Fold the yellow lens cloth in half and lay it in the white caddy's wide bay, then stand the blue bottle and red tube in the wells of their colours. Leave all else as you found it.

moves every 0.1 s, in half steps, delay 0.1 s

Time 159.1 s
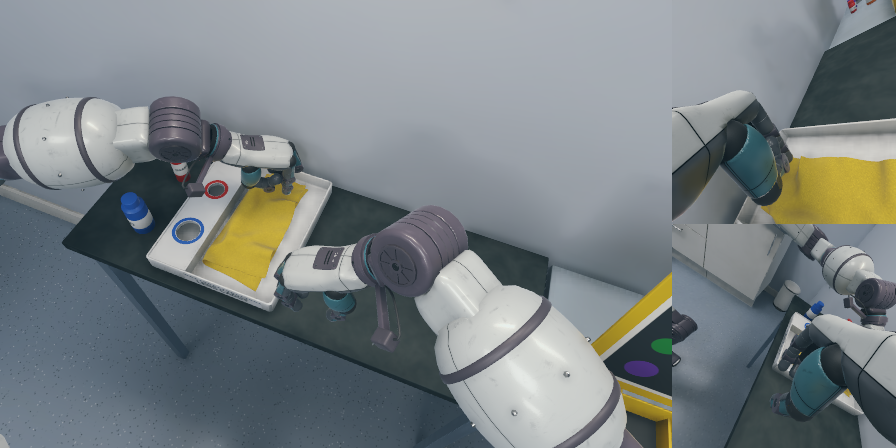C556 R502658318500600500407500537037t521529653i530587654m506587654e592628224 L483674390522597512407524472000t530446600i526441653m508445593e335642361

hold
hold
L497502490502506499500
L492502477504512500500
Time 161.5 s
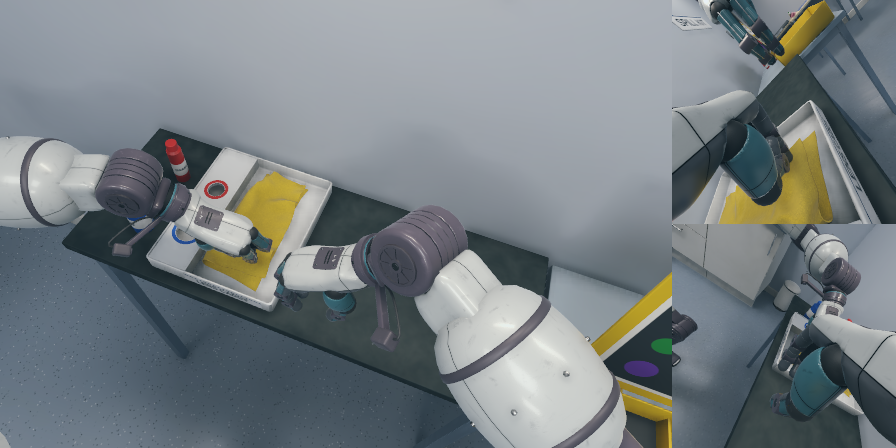C556 R502658318500600500407500537037t521529653i530587654m506587654e592628224 L470684354528595516407523528000t530446600i526441653m508445593e319644352

L501510502
L501506502
L499504498
L496504493
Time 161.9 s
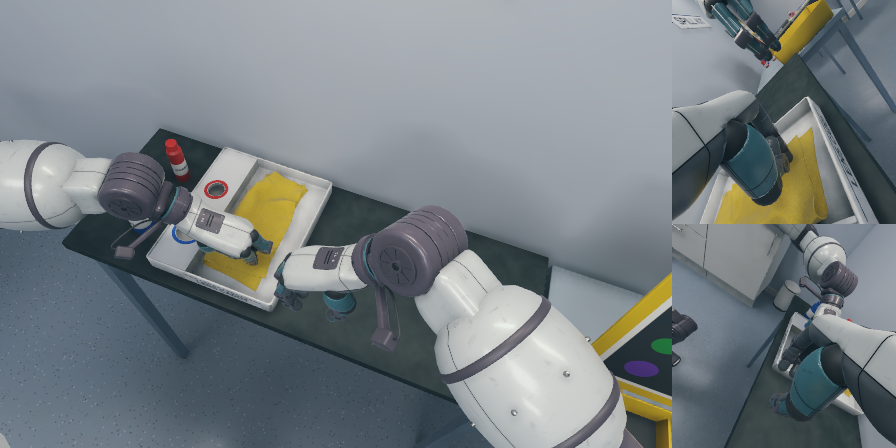C556 R502658318500600500407500537037t521529653i530587654m506587654e592628224 L470685354528594517407523529000t530446600i526441653m508445593e318645352

L492504486
L490506481i500501500
L489508479
L490508478
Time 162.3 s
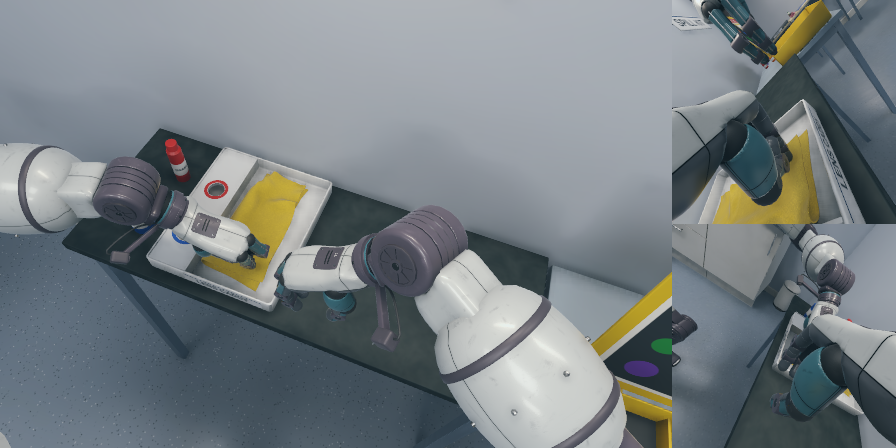C556 R502658318500600500407500537037t521529653i530587654m506587654e592628224 L468685351529594517407523528000t530446600i526439654m508445593e317645351

L491510480
L494510485
hold
hold
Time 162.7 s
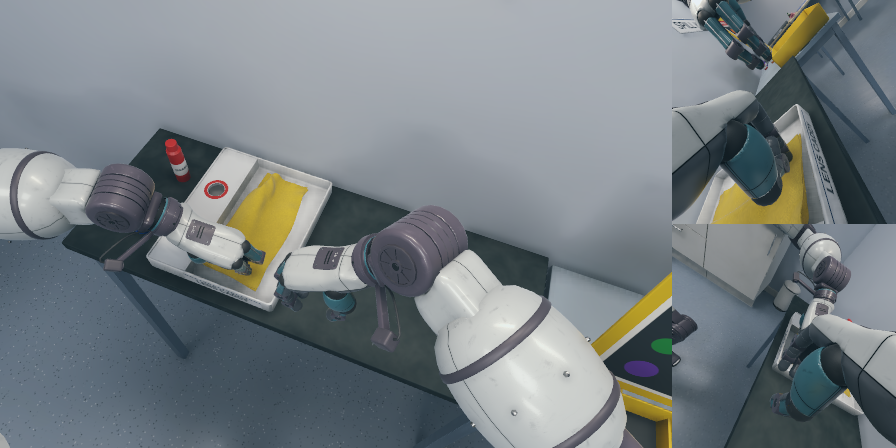C556 R502658318500600500407500537037t521529653i530587654m506587654e592628224 L467685349529594517407523528000t530446600i526440654m508445593e315645350

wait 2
L499496498i500503499
L497488499
L494470506
L488450516i500501500
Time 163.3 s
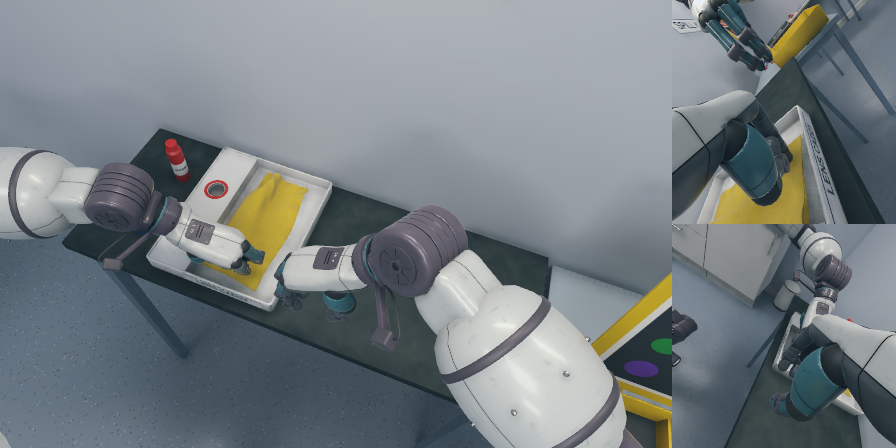C556 R502658318500600500407500537037t521529653i530587654m506587654e592628224 L467683348528594517407523529000t530446600i526441653m508445593e315644350

L479430532i500499500
L470418546500502500500
L462414557e475456491
L459416563
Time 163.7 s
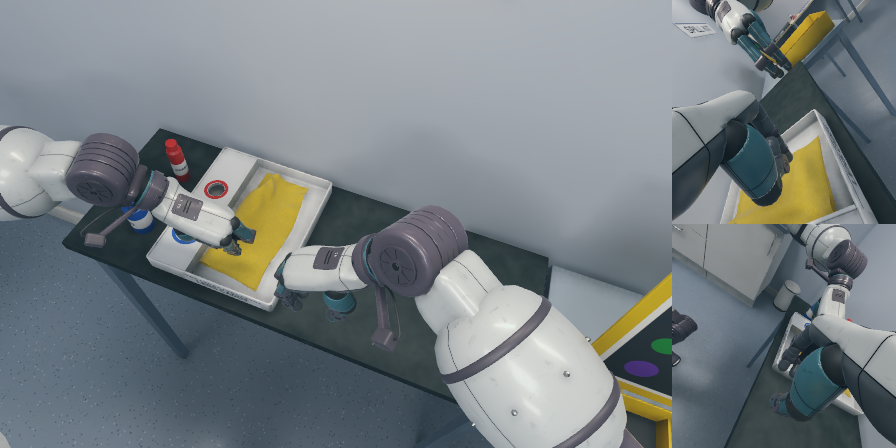C556 R502658318500600500407500537037t521529653i530587654m506587654e592628224 L462669355529594516407523529000t530446600i526441653m508445593e311637349

L454426570497502504500
L450440577494504510500
L448458585492504515500
L447474592491506521500
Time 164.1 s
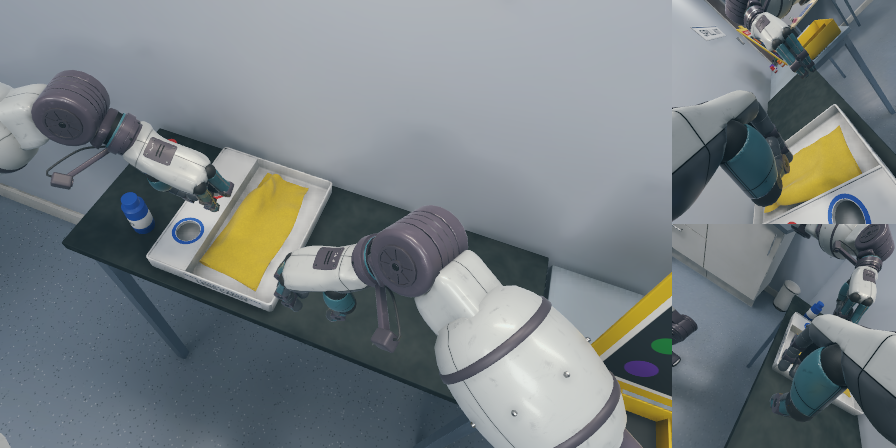C556 R502658318500600500407500537037t521529653i530587654m506587654e592628224 L452654370526596514407520530000t530446600i526441653m508445593e309632348

L444484598489508526500e530482522
L442490599487510527500e537480526
L446494590487510527500e539482527
L454498575490508524500
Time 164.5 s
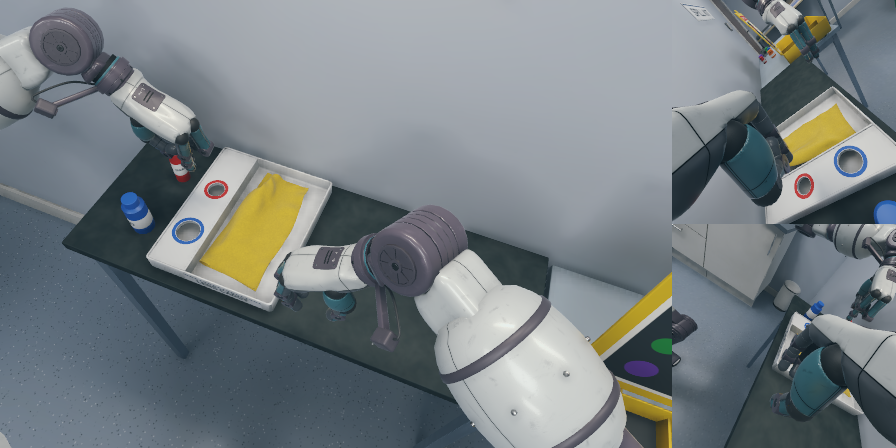C556 R502658318500600500407500537037t521529653i530587654m506587654e592628224 L439651388511599504407509535000t530446600i526441653m508445593e315628353

L469498556494504519500
L479500536496502514500
L490500519
hold
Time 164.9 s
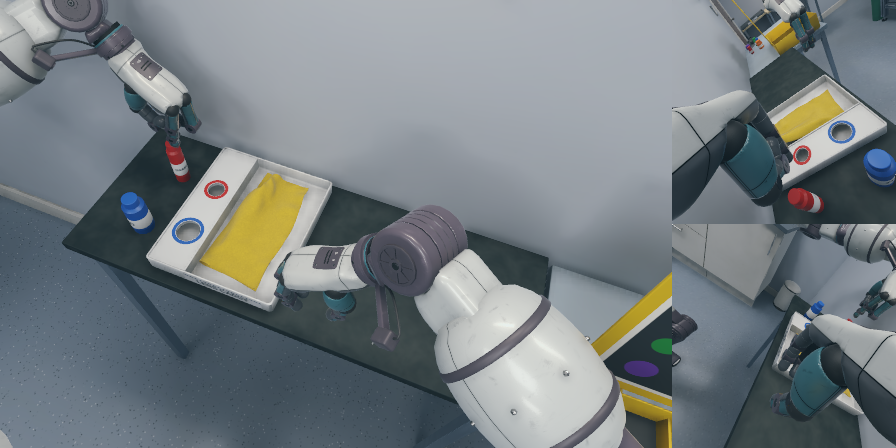C556 R502658318500600500407500537037t521529653i530587654m506587654e592628224 L432650398501600499408501538000t530446600i526441653m508445593e320627356

hold
hold
Lt500498502i499495502m500500501
Lt499501521i499483504m500499512
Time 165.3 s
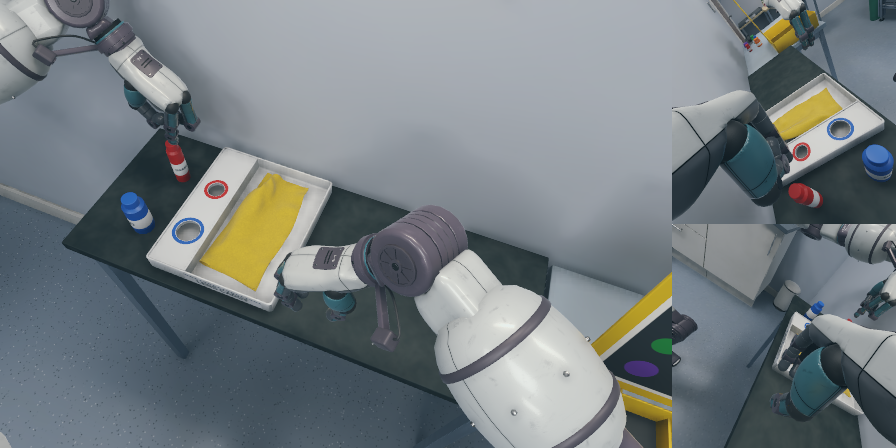C556 R502658318500600500407500537037t521529653i530587654m506587654e592628224 L432650399500600499407500538000t530446600i526441653m508445593e320627356

Lt496522546i497454505m498484541
Lt492550550i500444501m497447557
Lt493563531i504447497m498430547
Lt496546510i506470495m499440521
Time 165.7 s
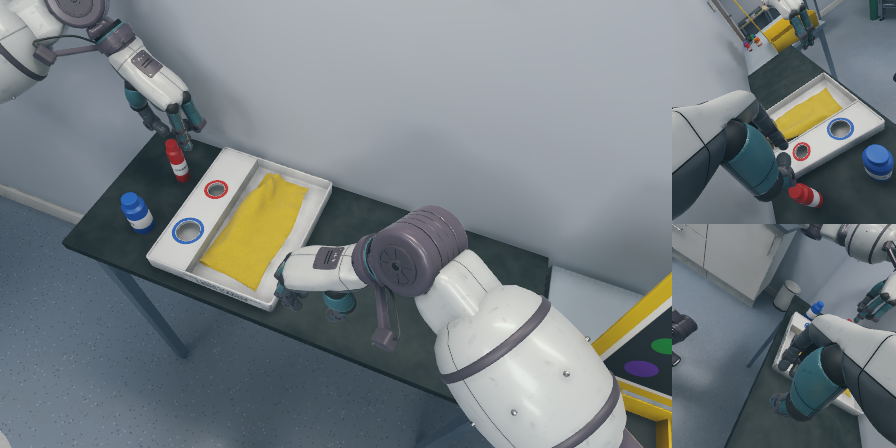C556 R502658318500600500407500537037t521529653i530587654m506587654e592628224 L432650399500600499407500538051t524476650i524394659m506416645e320627356

Lt499524499i505483496m501474504
Lt500509498i502493498m500489499
hold
hold
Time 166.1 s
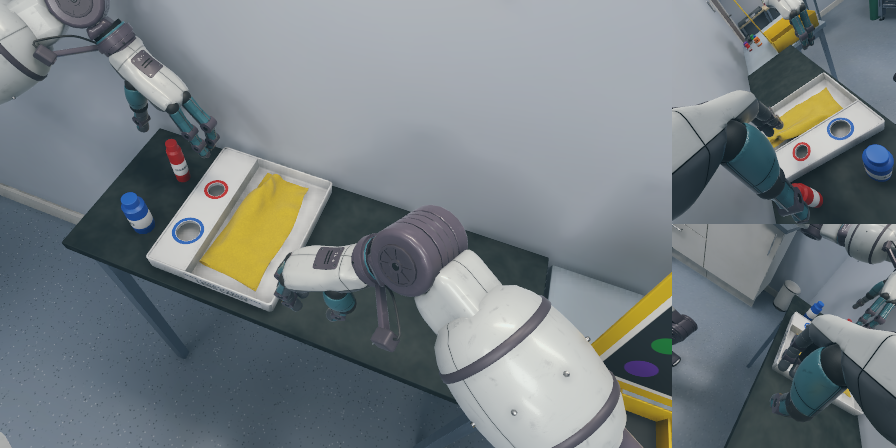C556 R502658318500600500407500537037t521529653i530587654m506587654e592628224 L432650399500600499407500538119t521512652i530370654m506372655e320627356

hold
R491498505t500496500i500504500m500504500 Lt500492501i500503501m500504500
R480498513t500492500i500507500m500508500 L498500501t500489501i500507501m500508500
R460496526t500490500i500510500m500510500 L496502505t500487501i500510501m500511500
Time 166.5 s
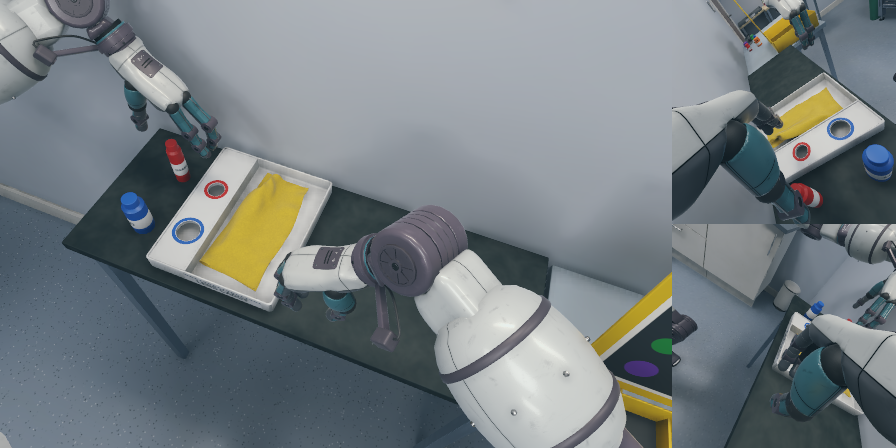C556 R501658319500600500407500537041t521528653i530589654m506589654e592628226 L432650399500600500407500538117t522509653i530372654m506372654e320627356

R440494537 L494504506t500488500i500510500m500511500
R422494549e479492591 L493504508t500489500i500510500m500511500
R408494556e470490605 L493504508t500489500i500510500m500511500
R402492559e462490611 L493504508t500489500i500511500m500511500
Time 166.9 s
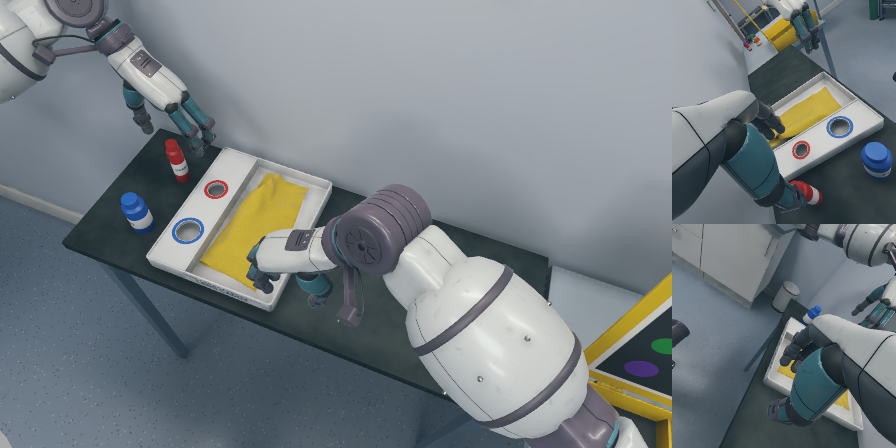C556 R488657327500600500407500537058t521519653i530597654m506597654e587627244 L431651400500600499407500538088t522494653i530385655m506386654e320627355

R401492560e457492610 L492506507t500488500i500511500m500511500
R401494560e450490609 L490506507t500489500i500511500m500511500
R401492560e445490605 L491504509t500491500i500511500m500511500
R401494560e440490600 L493504508t500493500i500511500m500511500
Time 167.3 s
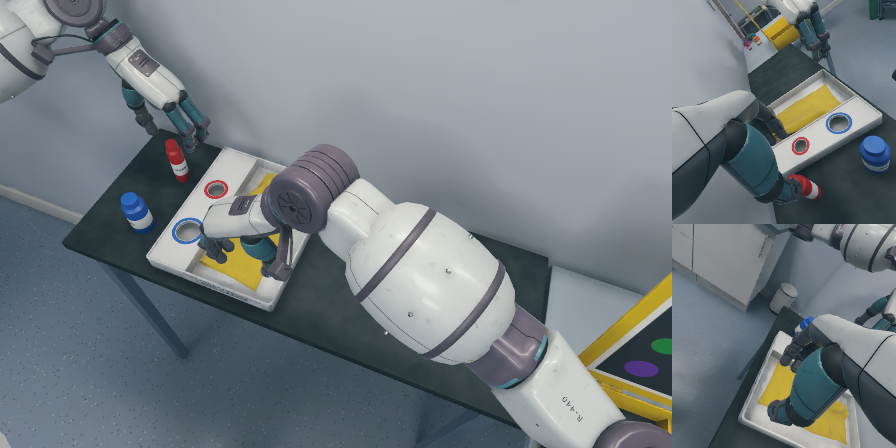C556 R467655339500600499407501537058t521519653i530597654m506597654e577625267 L429652401500600499407500538061t522481653i530399655m506400654e319628355

R401498560e436492596 L493504508t500501500i500501500m500501500
R402502562e431494592 L493504508t500494499i500504499m500502499
R402506562e428494586 L491504509t500501500i500503500m500502500
R401508560e426494581 L492504507i500501500m500500501
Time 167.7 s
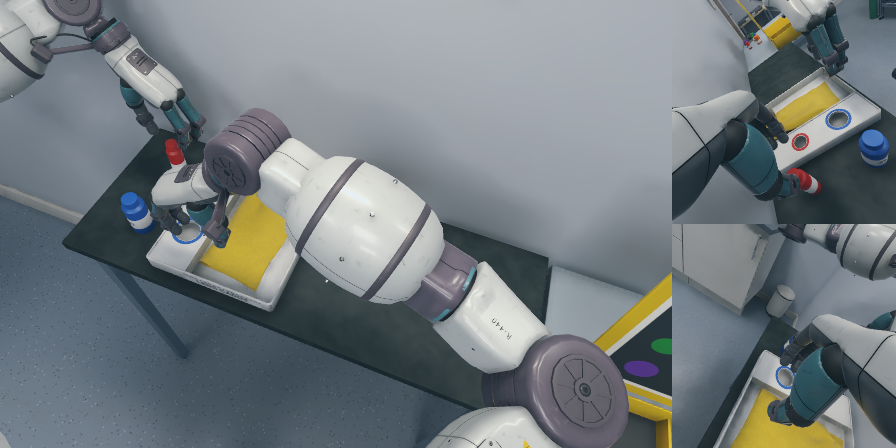C556 R447655352501600499407501537058t521519653i530597654m506597654e563623286 L428653403500600499407500538050t522476653i530406654m506405654e319628355

R401508560503502501500e420496579 L492506507t500495500i500504500m500502500
R402508562e417496574 L493504508t500499500i500501500m500501500
R403508561e418498567 L491504509t500497500i500503500
R411506555e420496559 L493502508t499502500i500499500m500501500
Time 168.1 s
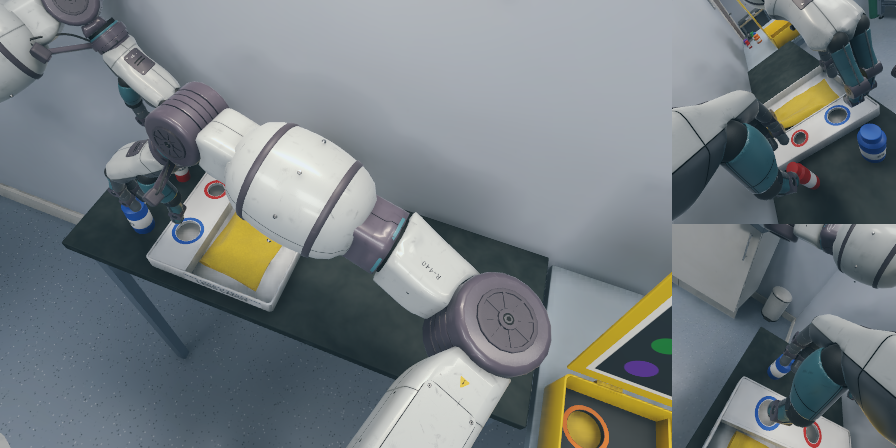C556 R427657364501600499407501538058t521519653i530597654m506597654e545622302 L426654405500600499407500538045t522474653i530409655m506408654e319628355

R424506545e429498550 L494504506
R446504536e451500531 L496504502i500499500
R468502524e469498519 L498502501
R485500510
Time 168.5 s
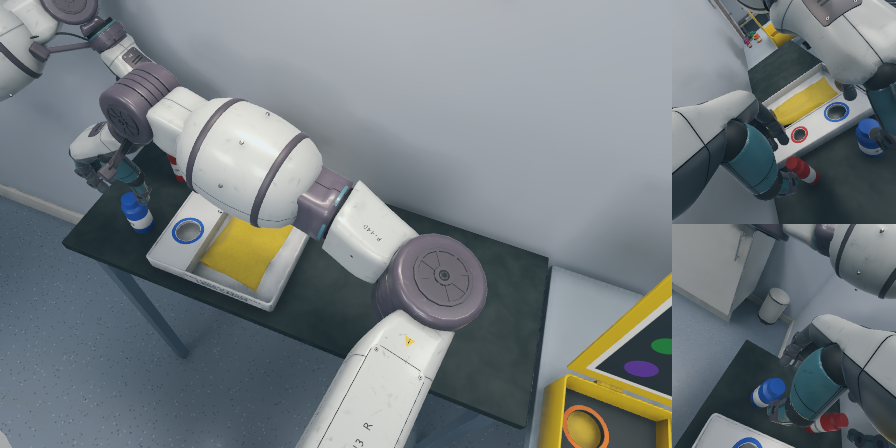C556 R413658373501600499407501538058t521519653i530598654m506597654e534621309 L425654406500600499407500538046t521475653i530409655m506408654e318628355

L500500500
R501500502
hold
hold
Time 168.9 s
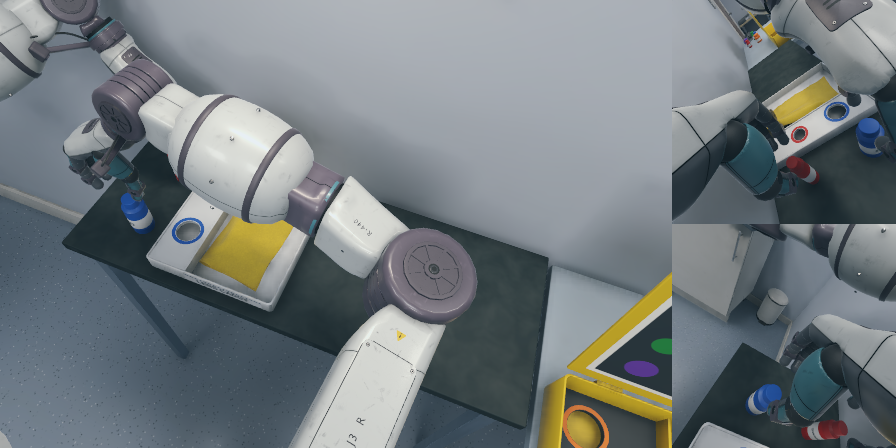C556 R412658373500600500407500538058t521519653i530598654m506597654e533621310 L425654406500600499407500538047t521475653i530409655m506408654e318628355

hold
R501506497 L503506501
R503514496 L503516501
R504530495 L503530501
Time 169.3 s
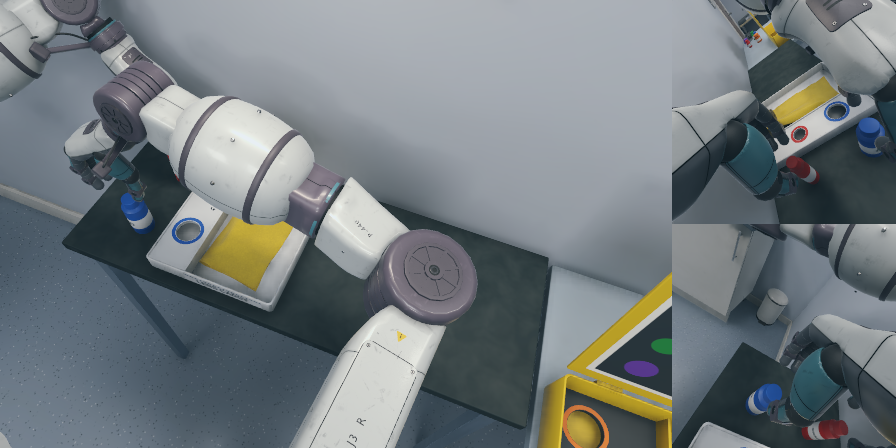C556 R412659373500600500407500538058t521519653i530598654m506597654e534622309 L425656406500600499407500538047t521475653i530409655m506408654e319629355

R503544496t500503500i500499500m500499500 L503544501t500499500i500502500m500501500
R501558497t500506500i500495500m500496500 L502556499t500496500i500505500m500505500e492516493
R502562499 L500558500e492514493
R501554502t500504500i500495500m500496500 L500550500t500496500i500505500m500505500e492514493
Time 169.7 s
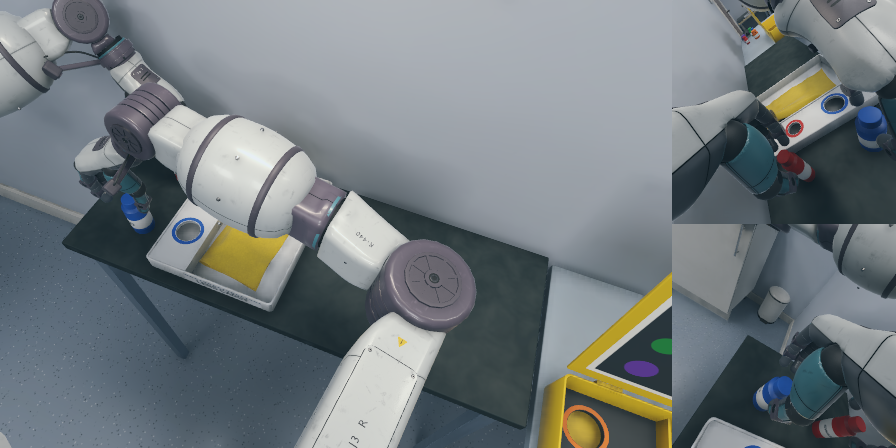C556 R412670372500600500407500538050t521524653i530594654m506594654e535628308 L425666406500600499407500538040t521473653i530413655m506412654e318632354

R500540500t500503500i500496500m500496500 L500536500t500496500i500505500m500505500e496508497
R500522500t500503500i500496500m500496500 L500520500i500505500e496506497
Rt500503500i500496500m500496500 L500506500t500496500i500505500m500505500
Rt500499500i500496500m500496500 Lt500496500i500505500m500505500
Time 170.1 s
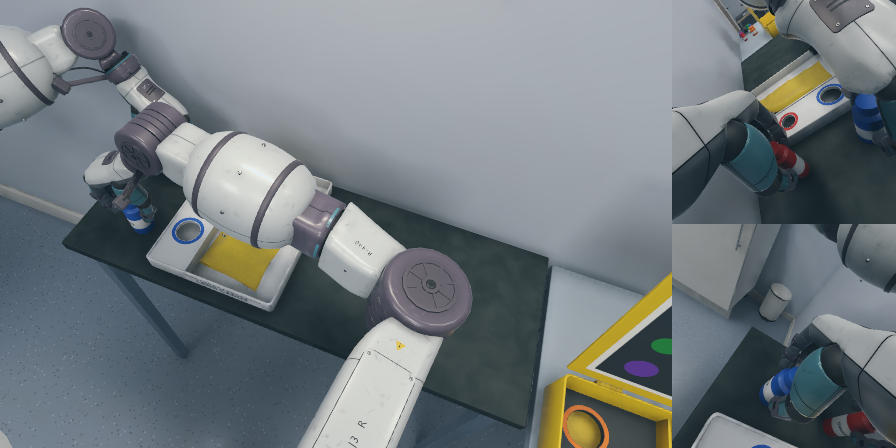C556 R412675372500600500407500538043t521526653i530589654m506590654e535631308 L426671406500600499407500538031t521469653i530418655m506417654e317634353

Ri500496500m500496500 Lt500496500i500505500
Ri500496500m500496500 Lt500496500i500505500m500505500
Ri500496500m500496500 Lt500501500i500500499m500505500
Ri500496500m500496500 Li500500499
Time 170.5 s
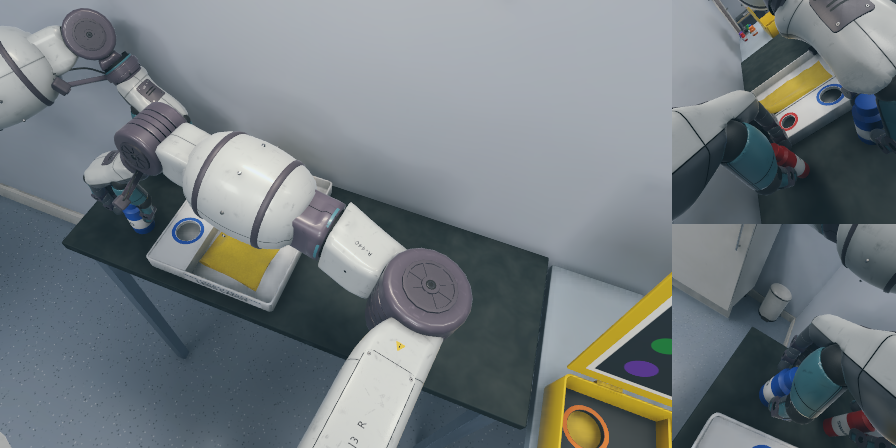C556 R412675372500600500407500538039t521525653i530584654m506585654e535631308 L426671406500600499407500538024t521467653i530421655m506423654e317634353

Ri500496500m500496500 Lm500505500
Ri500496500m500496500 Li500499500m500505500
Rt500505500i500499500m500501500 Lt500498500m500499500
Rt501512498i500496498m500499499 Lt500492498i500502499m500500499
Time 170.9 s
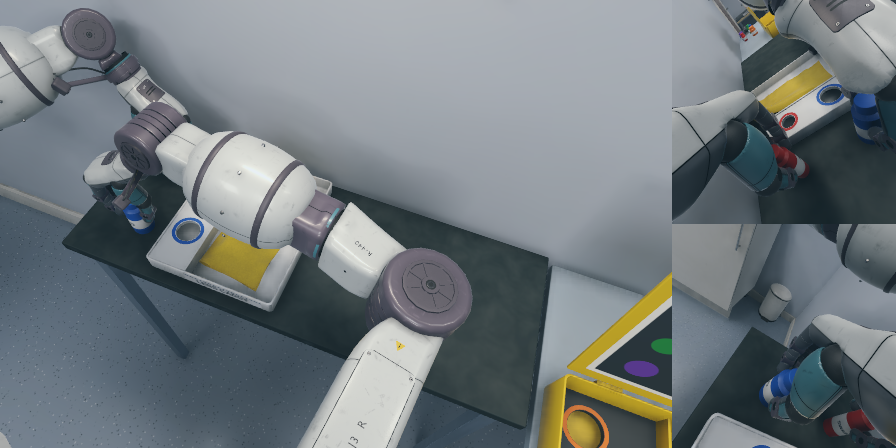C556 R412675372500600500407500538037t521524653i530581655m506582654e535631308 L426671406500600499407500538025t521469653i530420654m506427655e317634353

Rt501519497i500492498m500497499 Lt501488498i500505499m500501499
R500498500t501514498i500492498 L500498500i500506499m500504499
R500490500t500512498m500495499 L500490500t501489498i500507499m500505498
R500480500t500511498i500491498m500494498 L500480500i500508498
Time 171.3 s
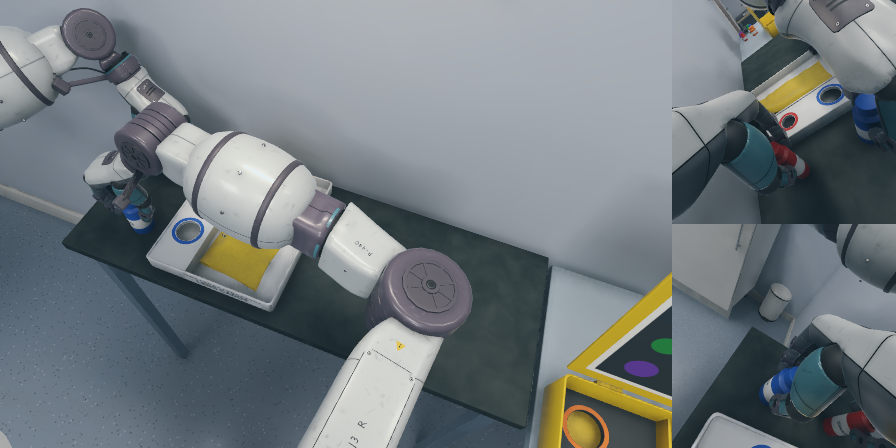C556 R412675372500600500407500538034t522528653i530582654m506583655e535631308 L426670406500600499407500538021t522465653i530421654m506426655e317634353

R502466499 L502466499t501488498i500509498m501506498
R508454498e503472501 L506456494
R521448493t501513497e516470491 L517450486t500488497
R537454489t501515497i499490497m501494498e529476482 L532454476
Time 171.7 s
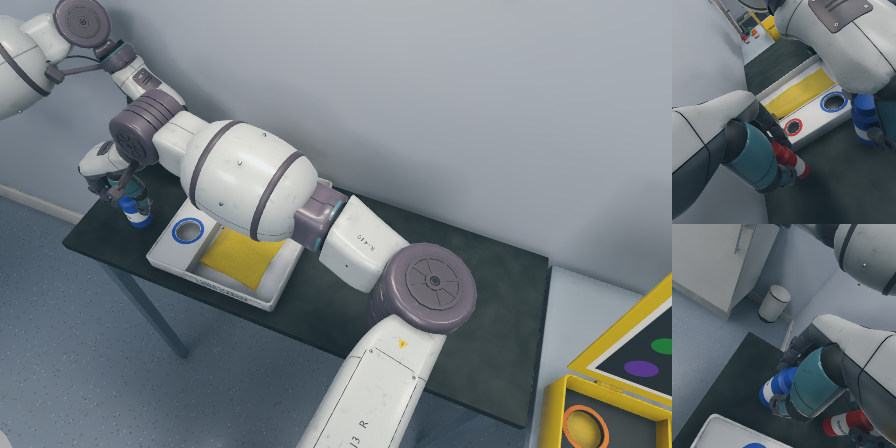C556 R414666372500600500407500538034t522528653i530581654m505582654e536627308 L427662405500600499407500538021t521465654i530422655m506427655e318631354

R559470484t501517496i499489497m501493498e544488472 L551470464
R575488480e560500459 L564490454
R581500481498500501500e560508456 L567502455
R572506482e552510458 L560504459
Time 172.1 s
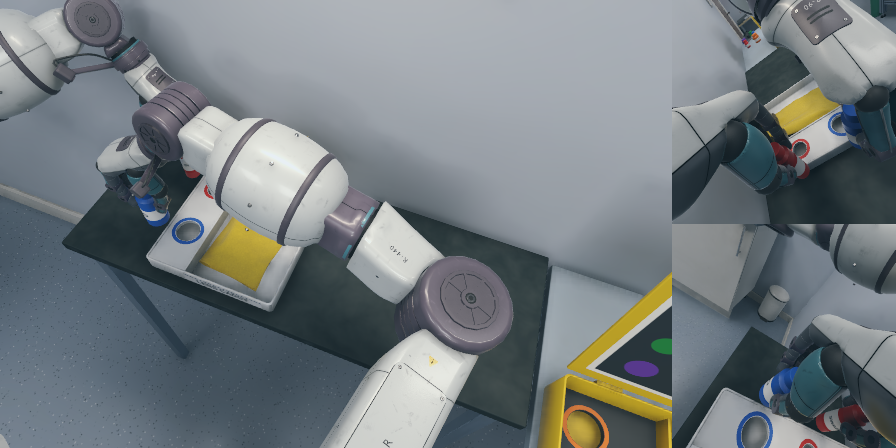C556 R428663368500600501407500538033t522528653i530581654m506582654e547626300 L439658397499600500407500538021t521465653i530422655m506427655e323630357

R553508485 L544508467
R534504491 L527504479t501487497m500505498
R516504496 L512504489t501488497
hold
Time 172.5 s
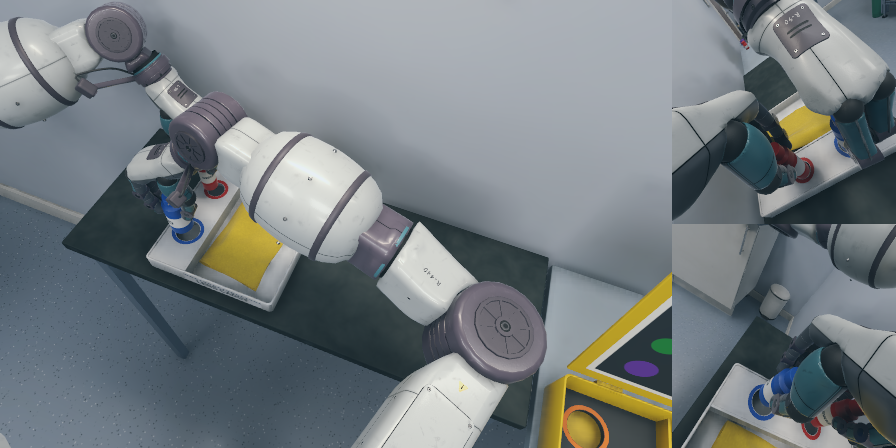C556 R436664366500600500407500538033t522528653i530581654m506582654e553628295 L445660392499600500407500538021t521465653i530422655m506427655e326631359

hold
hold
L500500500
R504502498 L503502501
R505506497 L505506502
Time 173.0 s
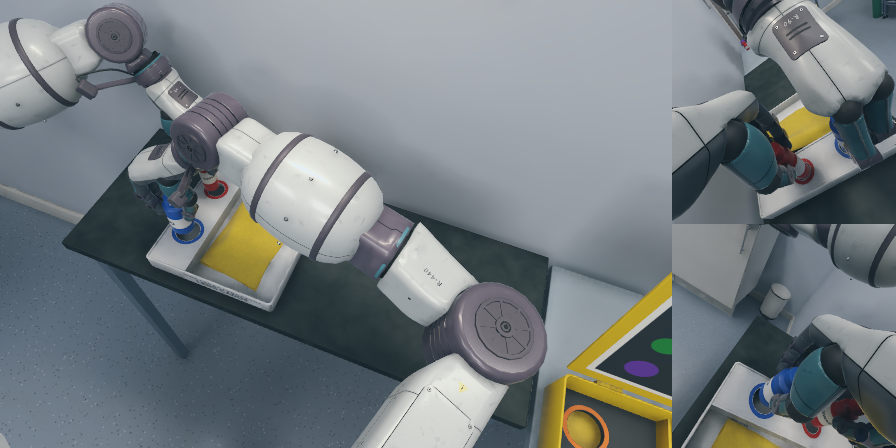C556 R436664366500600500407500538033t522528653i530581654m506582654e553628295 L446660392500600500407500538021t521465653i530422655m506427655e326631359

R507508496 L508510502
R507508496 L508510502
R505508497 L505510502
R502510499 L503510501
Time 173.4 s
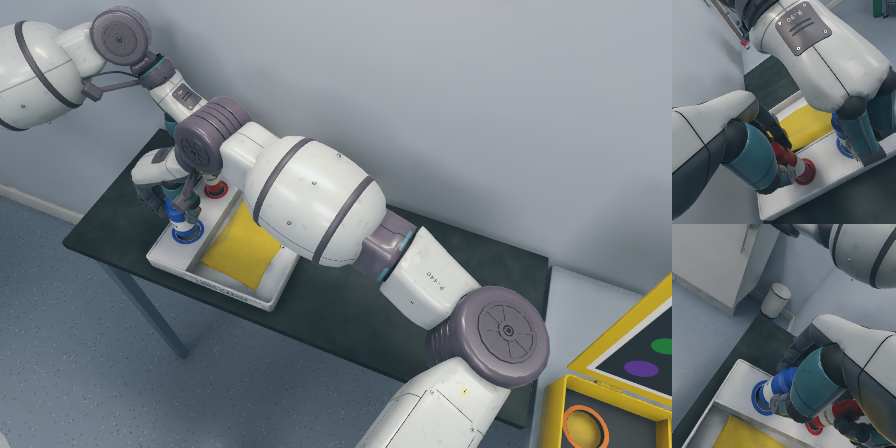C556 R437666365500600500407500538033t522528653i530581654m506582654e554629294 L447662393500600499407500538021t521465653i530422655m506427655e328632359

R500512500 L500512500
R500512500 L499512498
R500512500 L499512498
R500512500 L500512500
